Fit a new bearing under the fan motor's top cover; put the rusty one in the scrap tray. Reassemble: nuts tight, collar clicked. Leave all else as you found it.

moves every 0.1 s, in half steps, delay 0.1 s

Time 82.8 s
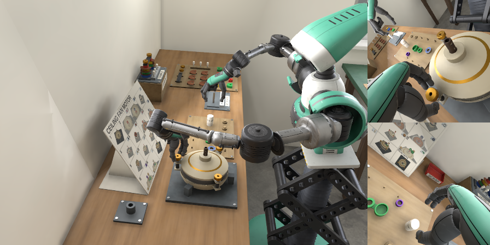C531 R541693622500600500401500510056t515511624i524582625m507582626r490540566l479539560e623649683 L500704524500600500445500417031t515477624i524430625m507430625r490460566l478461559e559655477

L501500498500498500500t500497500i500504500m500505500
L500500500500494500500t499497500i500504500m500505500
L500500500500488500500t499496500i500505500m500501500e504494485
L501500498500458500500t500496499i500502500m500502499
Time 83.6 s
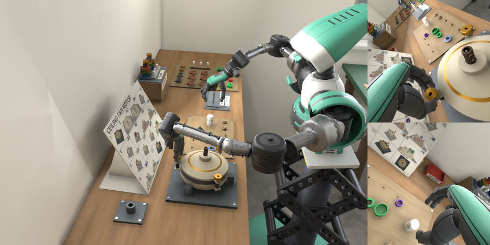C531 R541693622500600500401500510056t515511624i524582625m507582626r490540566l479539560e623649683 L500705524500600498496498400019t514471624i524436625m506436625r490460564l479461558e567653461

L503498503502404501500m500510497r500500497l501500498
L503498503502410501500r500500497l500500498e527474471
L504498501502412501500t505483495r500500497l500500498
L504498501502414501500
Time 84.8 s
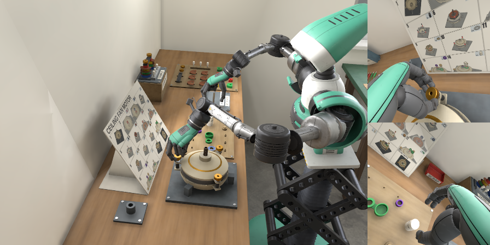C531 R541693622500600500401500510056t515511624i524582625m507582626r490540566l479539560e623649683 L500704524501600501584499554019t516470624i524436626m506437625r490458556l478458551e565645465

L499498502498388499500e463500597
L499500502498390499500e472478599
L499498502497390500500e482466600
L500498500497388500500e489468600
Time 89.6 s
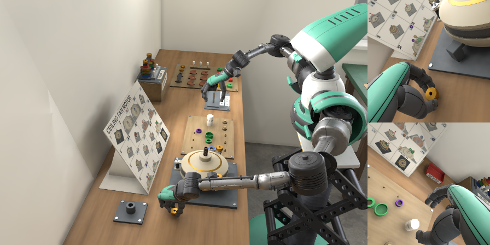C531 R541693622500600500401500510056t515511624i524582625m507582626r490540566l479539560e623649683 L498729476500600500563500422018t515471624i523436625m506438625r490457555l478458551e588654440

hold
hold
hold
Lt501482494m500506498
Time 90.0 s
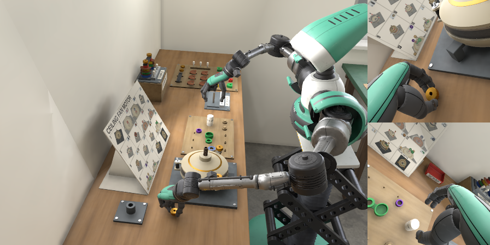C531 R541693622500600500401500510056t515511624i524582625m507582626r490540566l479539560e623649683 L498729476501600500563499422019t515471624i523436625m506438625r490457555l478458551e588654440

Lt501491498i499505499m500503499
Lt501500500i500501500m500501500
Lt500501500i500499500m500499500
Lt500502500i500499500m500499500
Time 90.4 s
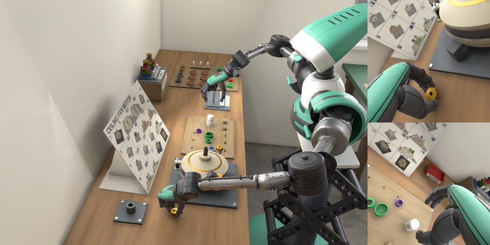C531 R541693622500600500401500510056t515511624i524582625m507582626r490540566l479539560e623649683 L498728476500600500563500422021t516472624i524435626m506437626r490457555l478458551e588654440

Li500498500m500498500
Lt500502500i500497500m500497500
Lt500507500i500493500m500491500r500502504l500501503
Lt500506500r500501503
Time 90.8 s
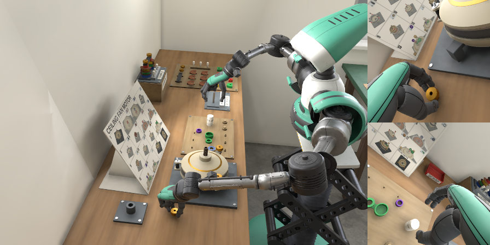C531 R541693622500600500401500510056t515511624i524582625m507582626r490540566l479539560e623649683 L498729476500600500563499422026t515474624i524432625m506434626r490457556l478458551e588654440

Lr500502507l501502506
Lr500501504l501501503
Ll500500502
Lr500500502l500500502
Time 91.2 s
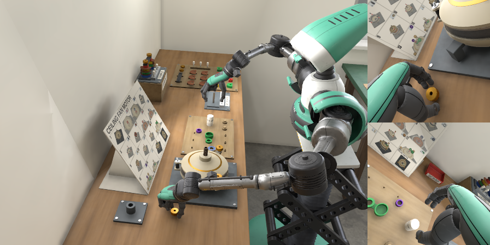C531 R541693622500600500401500510056t515511624i524582625m507582626r490540566l479539560e623649683 L498729476500600500563499422037t515480624i524427626m506427626r490459563l478460557e588654440

hold
Lr500500502
L502486501r500500502l500500502
L501464498
L501436498l501500501
L501414498500502500500r500501501
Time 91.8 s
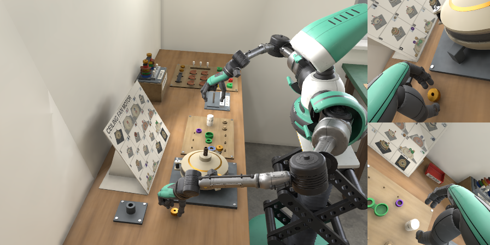C531 R541693622500600500401500510056t515511624i524582625m507582626r490540566l479539560e623649683 L498725477500600500563500422038t515480624i524427626m506427626r490459565l478461559e589653440

L500402500498514499500
L498398499498532499500
L502398501500550500500e470472520
L505398507500564500500
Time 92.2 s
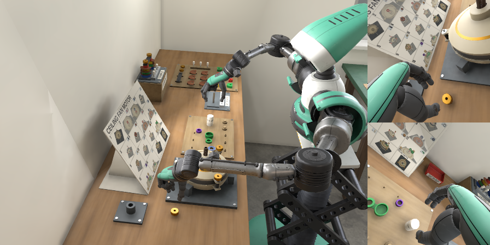C531 R541693622500600500401500510056t515511624i524582625m507582626r490540566l479539560e623649683 L498705476500600499553499415038t515480624i524427626m506427626r490460566l479461559e589649440

L515410523500576500500
L531430550500584497500
L546456570500590497500e456482544
L552480578500594497500e457488545
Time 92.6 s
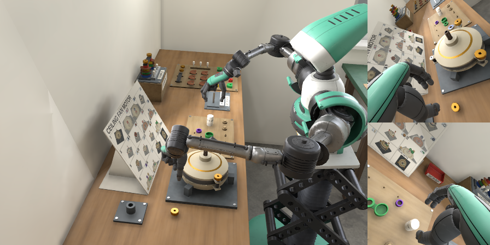C531 R541693622500600500401500510056t515511624i524582625m507582626r490540566l479539560e623649683 L502686482499600499503499400038t515480624i524427626m506427626r490460566l479461559e580644447

L555496580500596497500e459492546
L555502580500596497500e459492549
L554502579500596497500e463494550
L552502578500596497500e462494554
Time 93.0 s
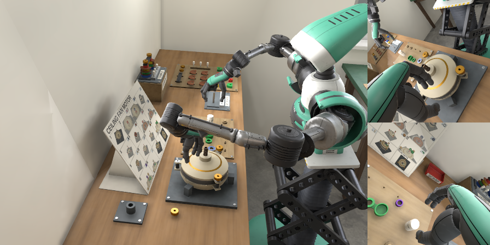C531 R541693622500600500401500510056t515511624i524582625m507582626r490540566l479539560e623649683 L513684499499600499438499422038t515480624i524427626m506427626r490460566l479461559e572641456

L552502578500596497500e467494555
L552500581501594498500e467490558
L554500582501592498500e475468560
L557502582498592499500e479452569
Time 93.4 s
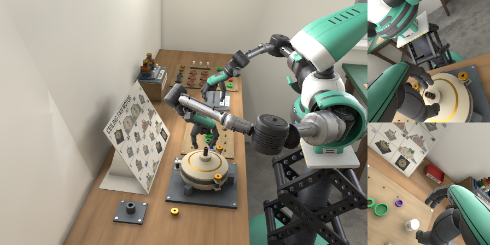C531 R541693622500600500401500510056t515511624i524582625m507582626r490540566l479539560e623649683 L524684516499600500402499482038t515480624i524427626m506427626r490460566l479461559e564639467

L557500584498588499500e484450572
L560508584500582497500e485468574
L550522574500572497500e489478566
L536550554501560498500e492486556
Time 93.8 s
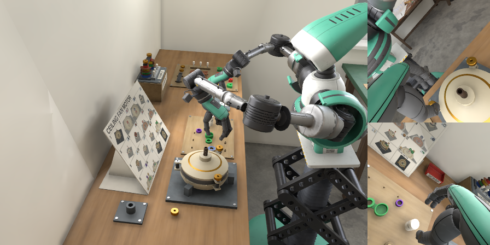C531 R541693622500600500401500510056t515511624i524582625m507582626r490540566l479539560e623649683 L536684534500600500412500547038t515480624i524427626m506427626r490460566l479461559e560630482

L521560531501546498500e493498539
L509558511500530500500
L502538501502516501500
L500516500
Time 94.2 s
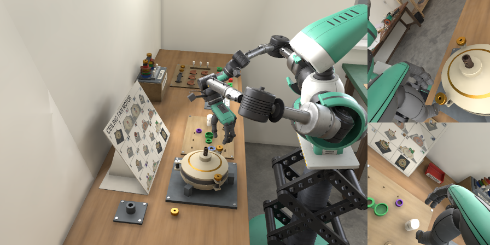C531 R541694622500600500401500510056t515511624i524582625m507582626r490540566l479539560e623650683 L541696542500600500434500575038t515480624i524427626m506427626r490460566l479461559e559630491

L500502500
L500500500500500500500
hold
L500508500t500498500i500502500m500502500
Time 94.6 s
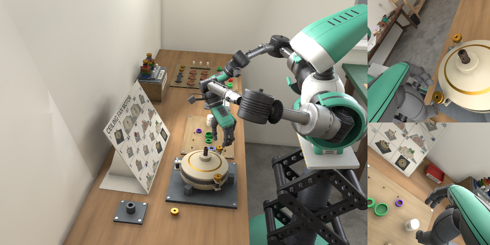C531 R541693622500600500401500510056t515511624i524582625m507582626r490540566l479539560e623650683 L541698542500600500436500577038t515480624i524427626m506427626r490460566l479461559e558631491

L502524501t500492499i500504499m500504499r500499499l500500499
L503534503t500497500i500502500m500502500r500499500l500501500
L504532501t499500500i500499500
L504522501i500499500m500499500r500500501l500500501e499504504
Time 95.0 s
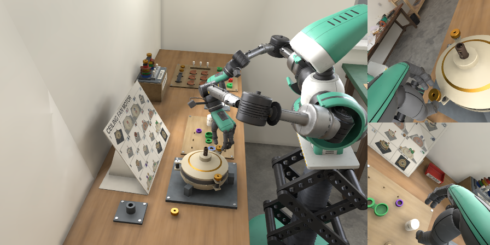C531 R541693622500600500401500510056t515511624i524582625m507582626r490540566l479539560e623650683 L542704543500600500436500577030t515475624i524430625m506430625r490459566l479461559e557633492

Lt500502500
hold
hold
hold
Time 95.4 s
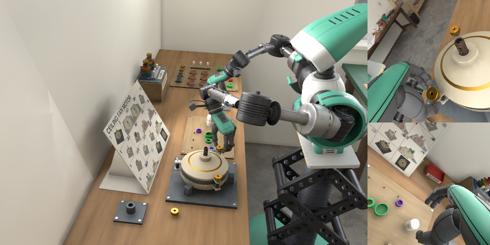C531 R541693622500600500401500510056t515511624i524582625m507582626r490540566l479539560e623649683 L542706543500600500436500577033t515478624i524429625m506429625r490460566l479461560e557634492

Lt500496500i500504500m500505500
L498500499500498500500
Lt500496500i500504500m500505500
L500500500500496500500t500496500i500504500m500505500
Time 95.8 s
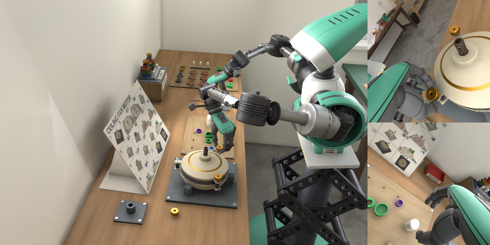C531 R541693622500600500401500510056t515511624i524582625m507582626r490540566l479539560e623649683 L542706543500600500435500576026t515475624i524433625m506433625r490460566l479461560e557634492

L500498500500494500500t500501500i500504500m500505500
L500498500500486500500i500504500m500505500
L500500497500448500500t500499500i500499500m500501500
L500500497502408501500t501491498i500502499m500503498r500500499l500500499e504510461
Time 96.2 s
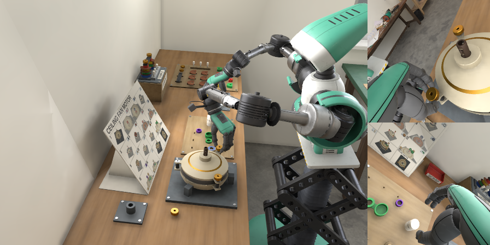C531 R541693622500600500401500510056t515511624i524582625m507582626r490540566l479539560e623649683 L542706543500600500428500569023t515475624i524436625m506437626r490460566l479461560e557635492

L500500497502388501500t501484496i499505498m500506497r500500497l501500497
L500498497500384500500t502481495i499508498m499508497e515506432
L503498497500384500500m499508497r500500497l501500497e526500420
L503498497502384501500t505483495i499507498r500500497l501500497e535494412
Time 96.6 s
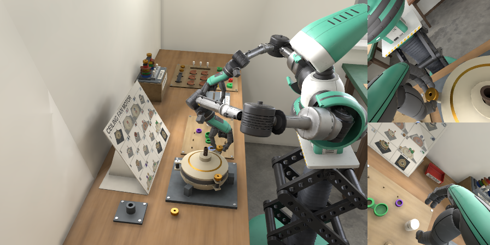C531 R541693622500600500401500510056t515511624i524582625m507582626r490540566l479539560e623650683 L541706543500600500400500494019t512472624i524437625m506438625r490460564l479461557e559637481

L504500495502384501500t506483495m500508497r500500497
L505500497502384501500i499507498r500500497l500500498
L505500497502384501500r500500497l500500498
L507500495502386501500
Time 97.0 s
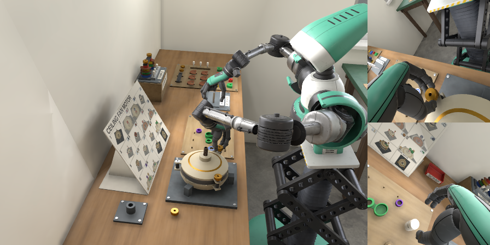C531 R541694622500600500401500510056t515511624i524582625m507582626r490540566l479539560e623649683 L541706543500600499440499420018t512472624i524437625m506439625r490460560l479461554e568636463

L507500495502396501500r500499497l500499498
L508500496502406501500e551464462
L508500496500416500500e540450481
L508500496500428500500t507484495i498509497m500509496r499499499l500499499e530440499
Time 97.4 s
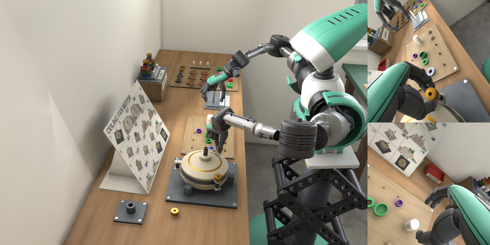C531 R541693622500600500401500510056t515511624i524582625m507582626r490540566l479539560e623649683 L541705543500600500511500401018t512471623i524437625m506438625r491459557l479460552e579632450

L510500498499436502500e519454505
L510500498499440502500e511484499
L511502499499436502500t507485496r500498499l500499500e499520492
L510500501499428502500e486542491
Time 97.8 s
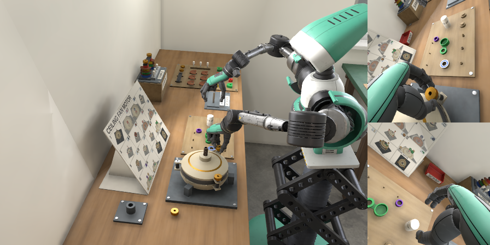C531 R540694622500600500401500510056t515511624i524582625m507582626r490540566l479539560e623649683 L541705542500600500555500417018t513470623i523436625m506437625r490458556l478459551e584624450

L509498502499424502500e473548504
L509498502499414502500e457540526
L507498504499398502500e438512558
L506498505500388503500e428486589
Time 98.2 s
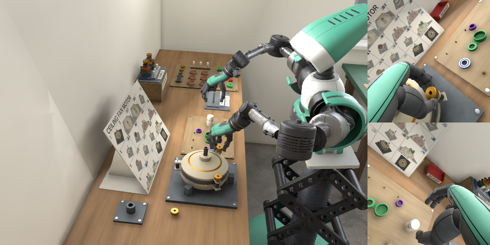C531 R541693622500600500401500510056t515511624i524582625m507582626r490540566l479539560e623649683 L541706542501600500593499464018t515470624i523435625m506437625r490457556l478458551e579633450

L506498505500384503500e429480610
L503498505499384502500e438482620
L503498505499386502500e452488616
L503498505499386502500e466488602
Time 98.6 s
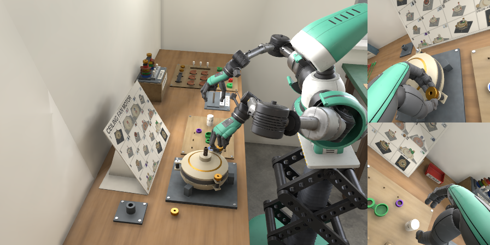C531 R541693622500600500401500510056t515511624i524582625m507582626r490540566l479539560e623649683 L542706542500600501588499548018t516470624i523435625m506438625r490457556l478458551e565631471

L502498504497386500500e483470595
L500498503497398500500e498456587
L500498503497416500500t502485496i499511497e505460562
L502498501498430499500e513456556
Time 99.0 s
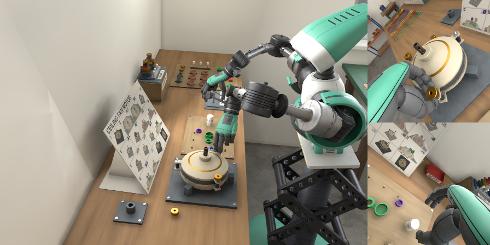C531 R541693622500600500401500510056t515511624i524582625m507582626r490540566l479539560e623649683 L542706543500600500528500596018t517470624i523435625m506438625r490457556l478458551e560625491

L502498501500440500500e532430571
L500498500500464500500t501487496i499510497m499506498e532438555
Lt501490497i499508498m500504499
hold
